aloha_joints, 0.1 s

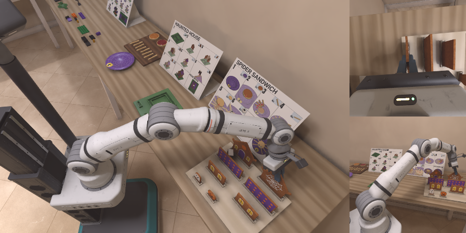R joints 4 51 54 -20 63 62, 804 -119 112, 19 -32 -93, -85 -52 0, 6. Torso joints 403. Base. Camera 433 -427 912, -1 62 -78, 100 -5 -5
[0.069, 0.895, 0.951, -0.349, 1.096, 1.080, 0.06, 0.403, 0.000, 0.000, 0.000]

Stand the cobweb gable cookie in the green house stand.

[0.069, 0.894, 0.945, -0.348, 1.102, 1.078, 0.00, 0.403, 0.000, 0.000, 0.000]
